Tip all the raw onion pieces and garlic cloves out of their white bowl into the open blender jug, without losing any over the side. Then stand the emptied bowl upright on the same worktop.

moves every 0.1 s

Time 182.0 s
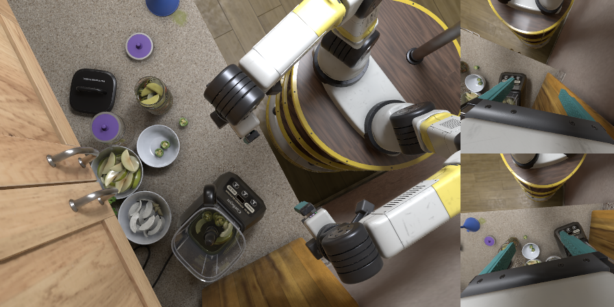C587 R499733281500600500560500420110e559691340 L545733219500600500560500420110e619691261

R501499501 L501499501
R500501500500499500500
R497503498499498501491
R492507495497495501500
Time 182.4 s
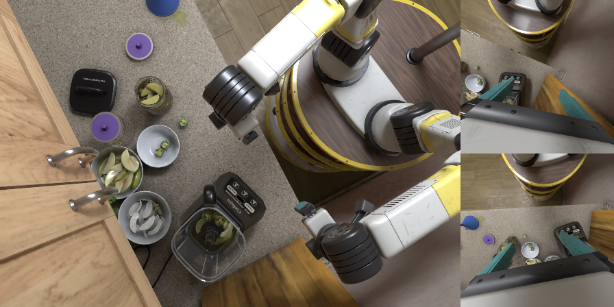C587 R497734280499600499562499422110e558691340 L545733219500600500560500420110e619691261

R488512492496492502482
R483517489496489503500
R479520485494487503476
R477523483493486504500
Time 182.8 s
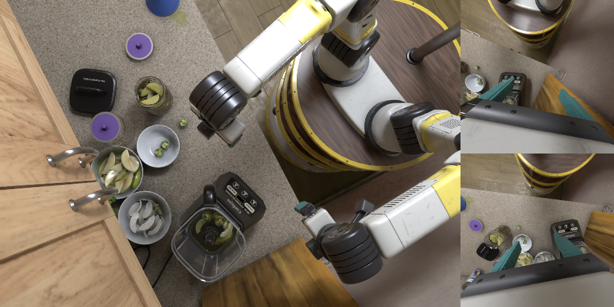C587 R489743274497600491575496434083e556692339 L545733219500600500560500420110e619691261

R476524483493485504491
R477523483493484504500
R478523483493484505491
R479523483492485505500
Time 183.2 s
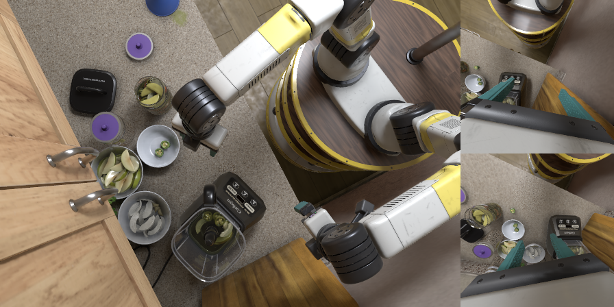C587 R478753266495598479589495455065e551694336 L545733219500600500560500420110e619691261

R480524484492485505491
R480524484493485505500
R481524483493485505491
R482525482493485505500
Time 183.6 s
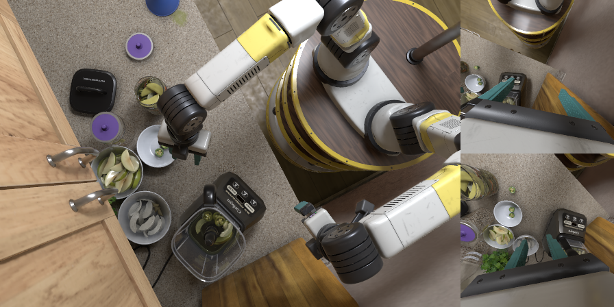C587 R469765258495594467597498478047e545696334 L545733219500600500560500420110e619691261

R483525482492485505491
R485526481492484505500
R485527481493485505491
R486527480493485506500
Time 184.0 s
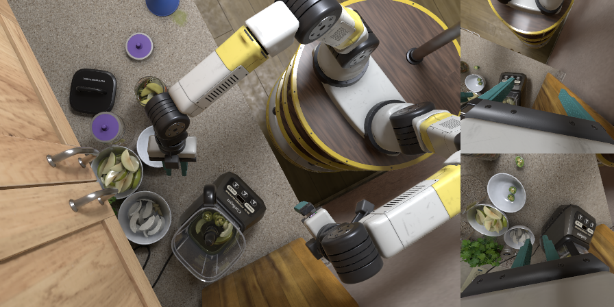C587 R462777249497590456600504501029e536701331 L545733219500600500560500420110e619691261

R488526480492485506500
R489526479492485506500
R490526479493485506500
R491526479492485506500
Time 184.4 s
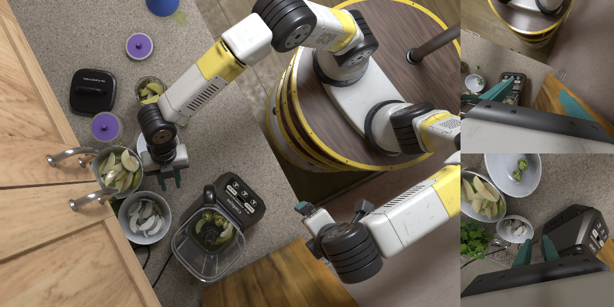C587 R457789239501584446596514524029e525708329 L545733219500600500560500420110e619691261

R492526479492486506500
R493526480492486506500
R494525481492486506500
R495524483493488505500
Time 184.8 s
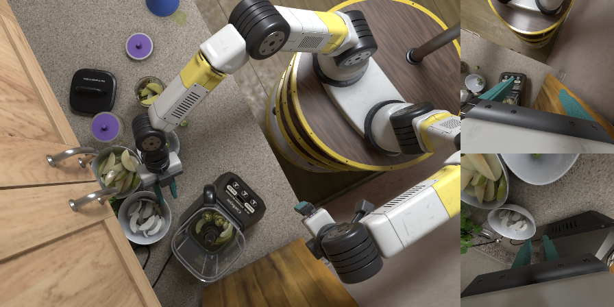C587 R454801230507578437587525541029e513718328 L545733219500600500560500420110e619691261

R496521486494490504500
R498517490496493503500
R499512494497496502500
R500507497
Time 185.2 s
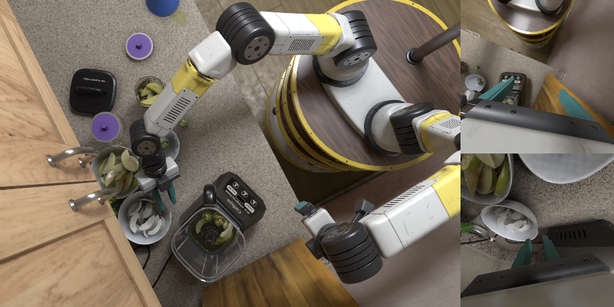C587 R452808226511574434582531548029e506726327 L545733219500600500560500420110e619691261

hold
hold
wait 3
R502498501
hold
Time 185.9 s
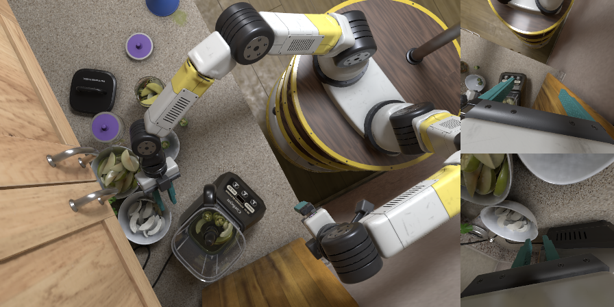C587 R452808226511574434582531548029e506726327 L545733219500600500560500420110e619691261

hold
hold
R501502499
R501507498
R500513496
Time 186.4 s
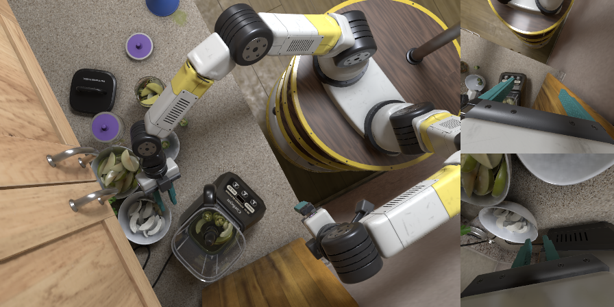C587 R452811225511574434582531548029e506727326 L545733219500600500560500420110e619691261

R499518495
R499521494
R499519495
R499514496
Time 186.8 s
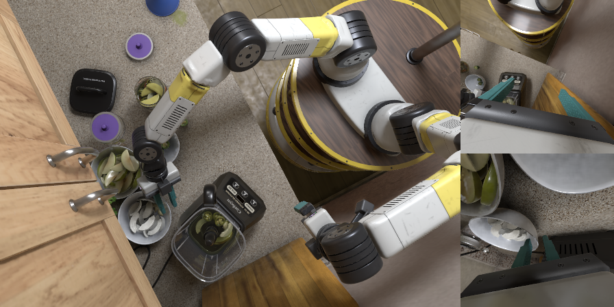C587 R451820223511574434582531548029e502732324 L545733219500600500560500420110e619691261

R500508498
R501504499
hold
hold
R500499501500500501472
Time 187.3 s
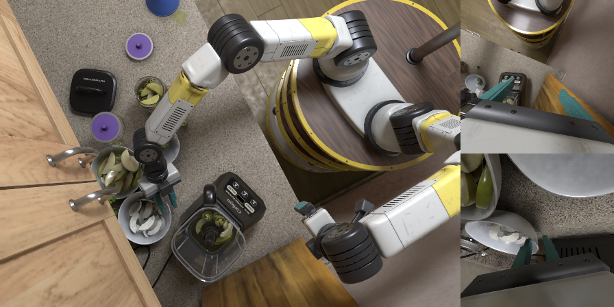C587 R451822222511574434582531548029e501733324 L545733219500600500560500420110e619691261

hold
R501499501500500500500
hold
hold
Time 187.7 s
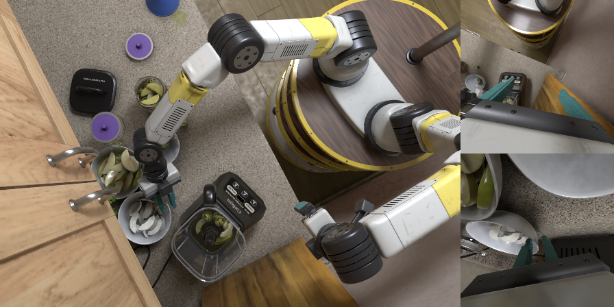C587 R451822222510574434582531548014e501733324 L545733219500600500560500420110e619691261

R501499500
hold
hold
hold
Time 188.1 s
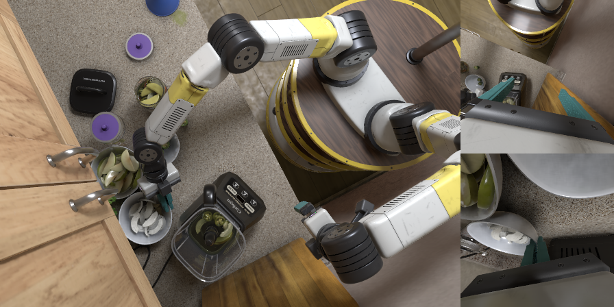C587 R451821222510574434582531548005e501733324 L545733219500600500560500420110e619691261

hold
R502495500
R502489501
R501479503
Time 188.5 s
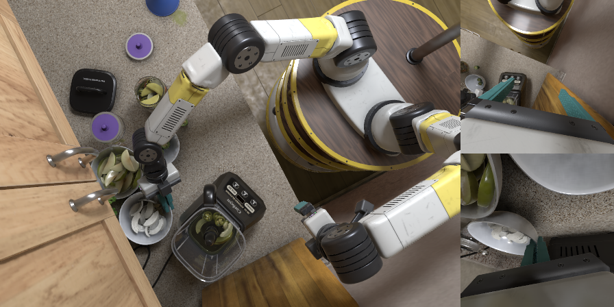C587 R452820222511575434582530548005e502733323 L545733219500600500560500420110e619691261

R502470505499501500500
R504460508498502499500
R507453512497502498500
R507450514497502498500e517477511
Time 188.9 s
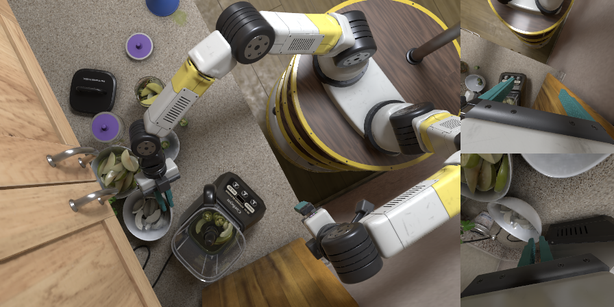C587 R453803226511573432584530545013e507724328 L545733219500600500560500420110e619691261

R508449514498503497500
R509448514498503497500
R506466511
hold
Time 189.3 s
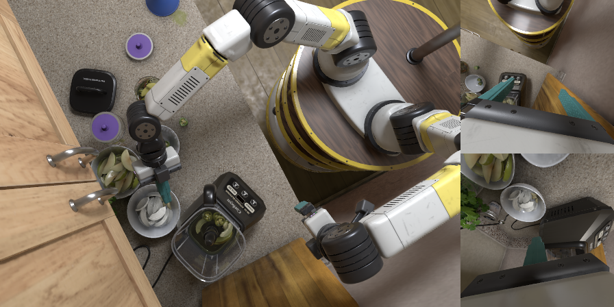C587 R456783231510571430587528541000e516715333 L545733219500600500560500420110e619691261

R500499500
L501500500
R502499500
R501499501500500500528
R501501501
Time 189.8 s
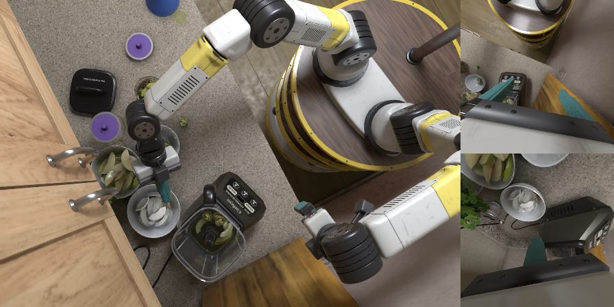C587 R455783231511571430587528541000e515715333 L545733219500600500560500420110e619691261

R502506501500499501500
R503513501501496501500
R503520502501494501500
R504529503501493502500
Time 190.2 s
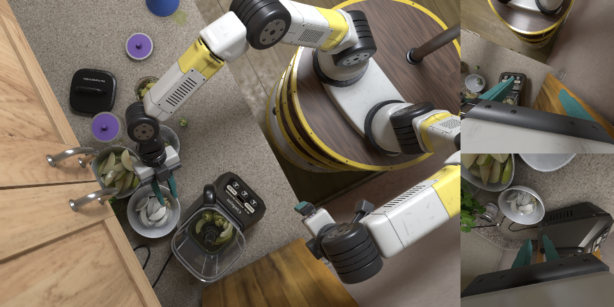C587 R456789232513571431584529546028e513717333 L545733219500600500560500420110e619691261

R506536504501492503500
R505535503501491502500
R504530503501492502500
R503522502501495502500
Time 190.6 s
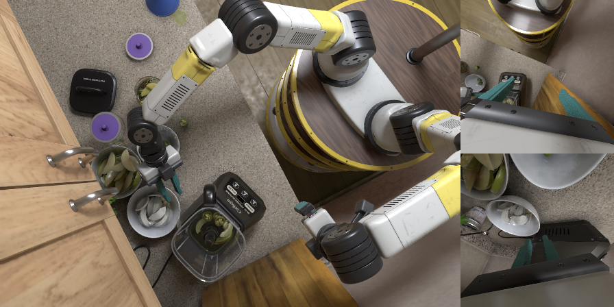C587 R457804233519573435576531557028e507724332 L545733219500600500560500420110e619691261

R503513501
R502506500500499500500
hold
R501500500
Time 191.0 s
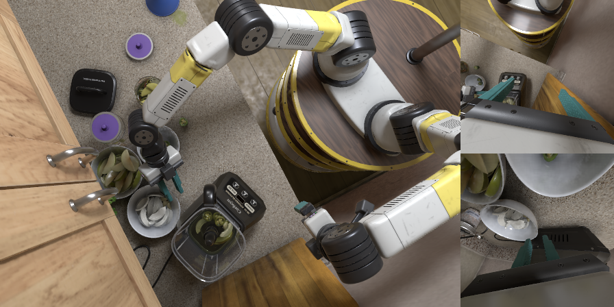C587 R458808233521573435575531559028e506725332 L545733219500600500560500420110e619691261

hold
hold
R501501500
R501505499
R500511497
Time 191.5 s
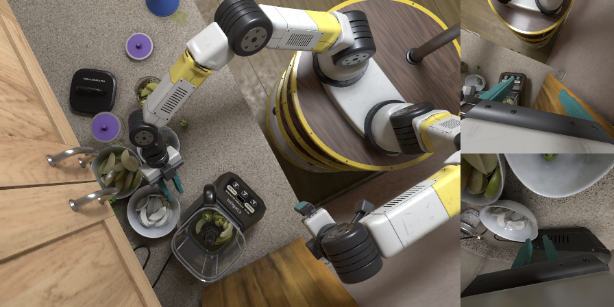C587 R458810233521573435575531559028e505726331 L545733219500600500560500420110e619691261

R499517495
R499520494
R500521494
R500517495
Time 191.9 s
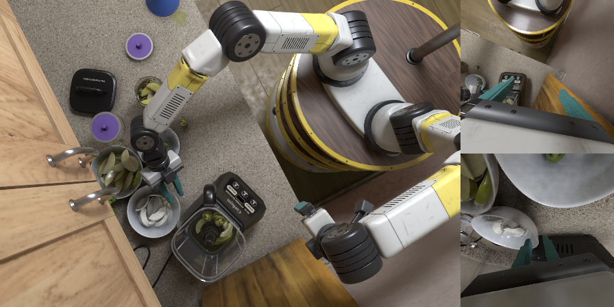C587 R457818230521573435575531559028e502731329 L545733219500600500560500420110e619691261

R500512497
R500506499
hold
hold
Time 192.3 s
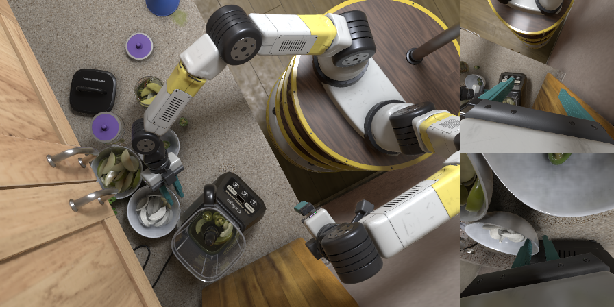C587 R457822229521573435575531559028e500733328 L545733219500600500560500420110e619691261

R501499500500500501472
hold
hold
hold
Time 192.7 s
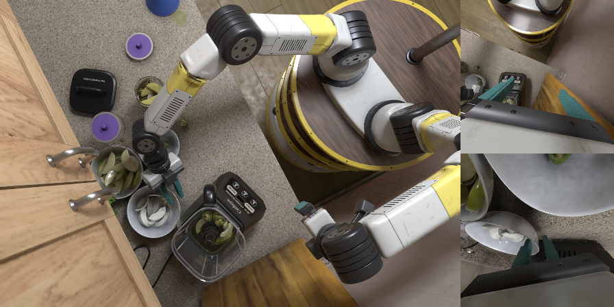C587 R457822229520574435575531559025e500733328 L545733219500600500560500420110e619691261

hold
hold
hold
hold
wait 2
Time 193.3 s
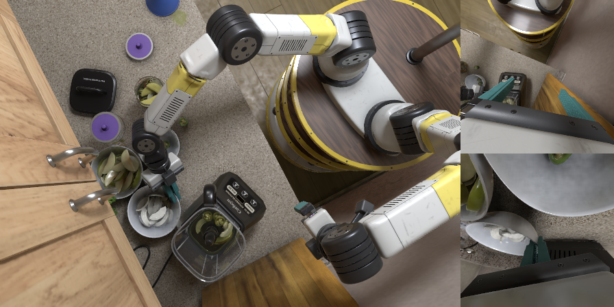C587 R457822229520573435575531559006e500733328 L545733219500600500560500420110e619691261

R501495501
R502489501
R502479502500501500500
R503470505500502499500
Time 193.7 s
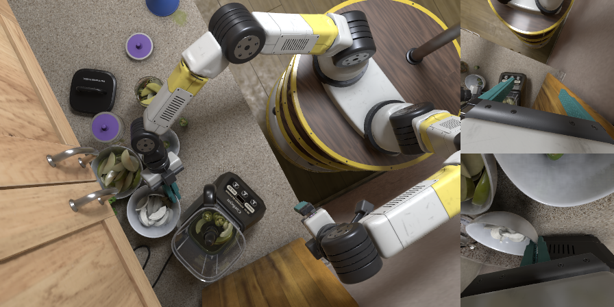C587 R457816230521574436576530558006e502731329 L545733219500600500560500420110e619691261

R504460508499503499500
R505453511498503498500
R506449513498504497500
R506447514499506496500
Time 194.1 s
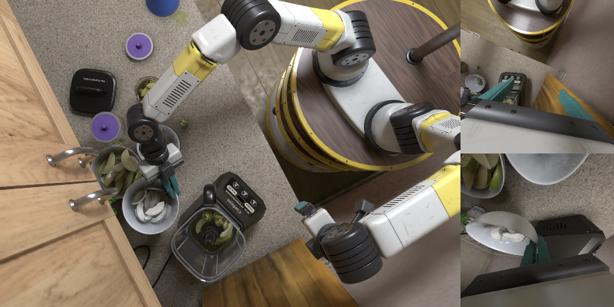C587 R459796235520572434581527553006e509721334 L545733219500600500560500420110e619691261

R506446514499506496500e522477508
R506446514498506496500
R506446513498506497500
R505446512498506497500
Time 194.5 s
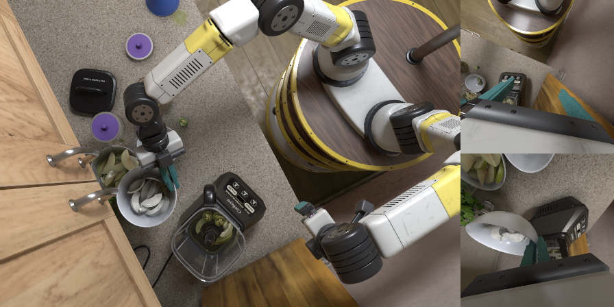C587 R461772241518570431587522544006e519711338 L545733219500600500560500420110e619691261

R505445510497506496500
R506445510497506496500
R507445509497506497500
R509445507497505497500
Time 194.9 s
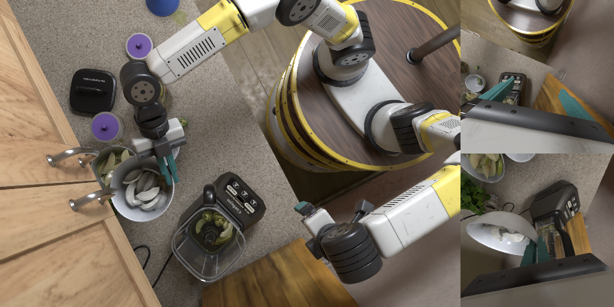C587 R464748245515567427592517535006e527705341 L545733219500600500560500420110e619691261

R512446506497504496500
R514446505496504496500
R517446503496503496500
R521447501496502496500
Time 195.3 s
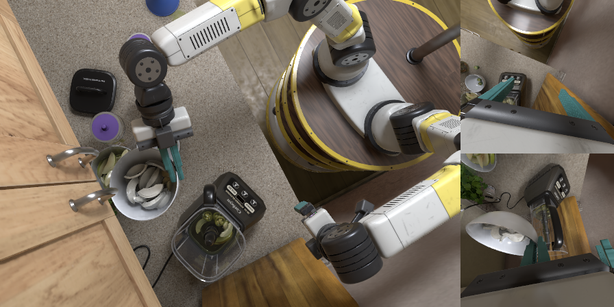C587 R470724247516562424595511529006e533701343 L545733219500600500560500420110e619691261

R525450498496501495500
R529452494496500495500
R534456488496499495500
R539461483495498495500
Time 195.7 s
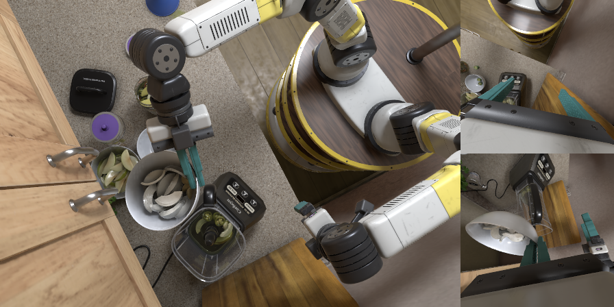C587 R481706244521558421596505529006e537699341 L545733219500600500560500420110e619691261

R541469477495496494500
R542477472495495494500
R541485466495495495500
R540492463495494496500
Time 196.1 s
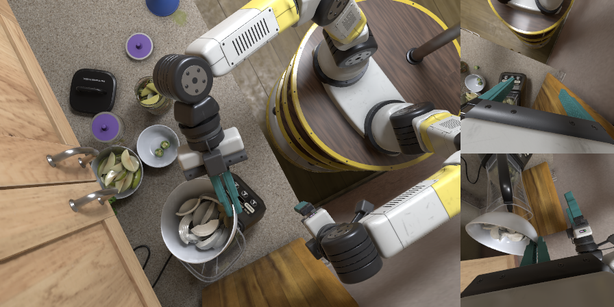C587 R502696230533549419593497536006e541697339 L545733219500600500560500420110e619691261

R537499462495494496500
R532503464495495495500
R527505471496495496500
R520505478497496497500
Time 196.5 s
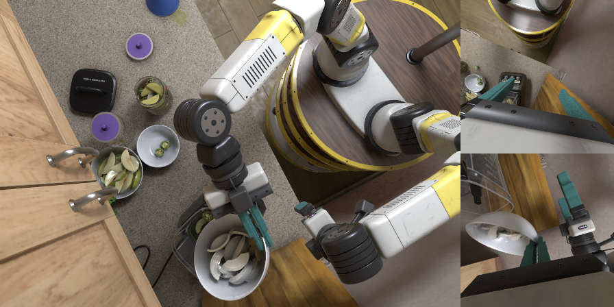C587 R515698215543542420589493544006e540698334 L545733219500600500560500420110e619691261

R513503486498498498500
R509502492499499499500
hold
hold
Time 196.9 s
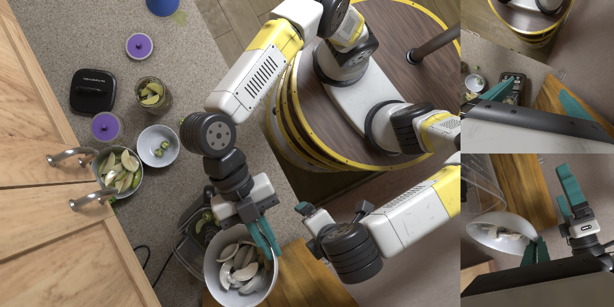C587 R518699212545541420589491545006e540699332 L545733219500600500560500420110e619691261

R500499501499500501500
hold
R501499501499500500500
R500498502498499499500
R499497504498499497500
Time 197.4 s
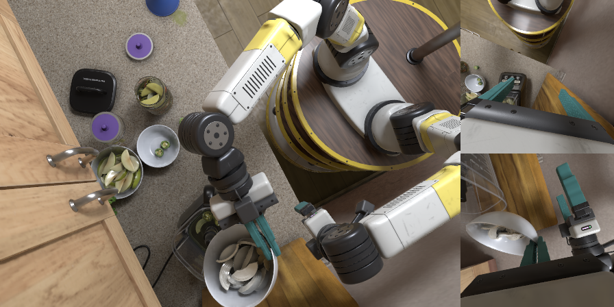C587 R518699212546539420588491546006e539699332 L545733219500600500560500420110e619691261

R496495506497498494500
R495494507496497490500
R492494508495496487500
R490494510494496485500
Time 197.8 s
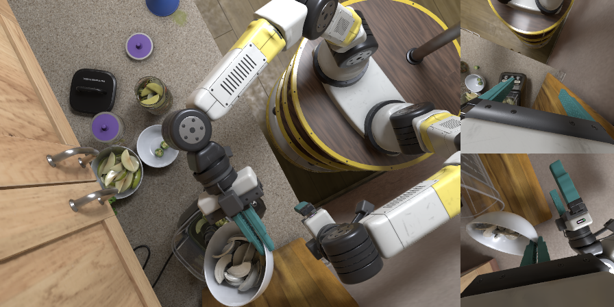C587 R515697215556526421583478551006e534701333 L545733219500600500560500420110e619691261

R488493510494496485500
R488494509495496486500
R488496508495496486500
R488498508495496487500
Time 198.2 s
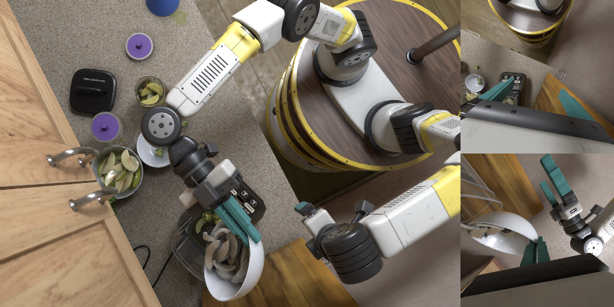C587 R508695218564507424573464558006e526706333 L545733219500600500560500420110e619691261

R488499508496496487500
R487499507496496487500
R487499507496496487500
R486498506496496486500
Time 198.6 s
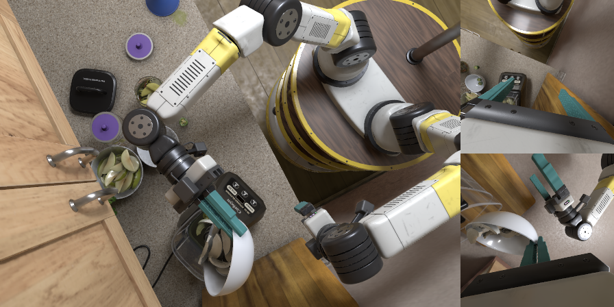C587 R502695221568489428561453564006e518712333 L545733219500600500560500420110e619691261

R486496506496496486500
R485495505497496487500
R485495505497496487500
R485495504497496486500
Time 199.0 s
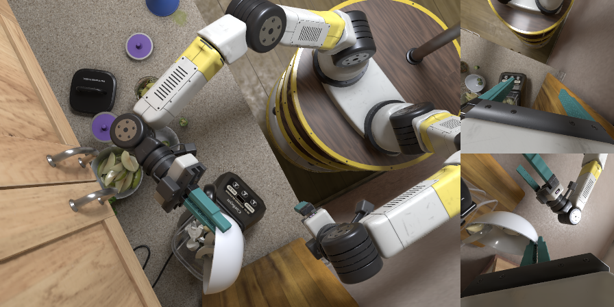C587 R495693223569472433545444569006e511719331 L545733219500600500560500420110e619691261

R484495504497496486500
R483496503498496486500
R482498503498496485500
R482499503498496484500
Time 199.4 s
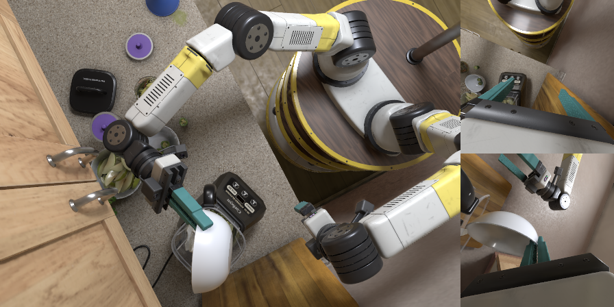C587 R487692224566458437530438573006e505726329 L545733219500600500560500420110e619691261

R484499502498496485500
R486500501499496488500
R491500501499498492500
R496500501499499495500
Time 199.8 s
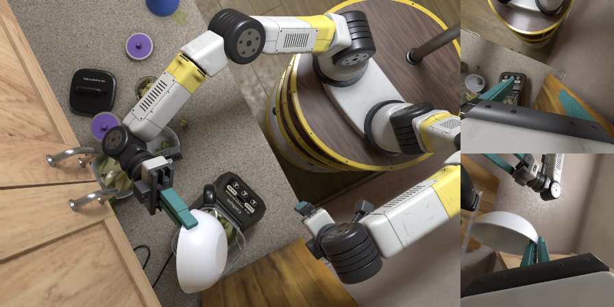C587 R480693224560446441514435575006e502732327 L545733219500600500560500420110e619691261

R499499501500499497500
hold
hold
hold
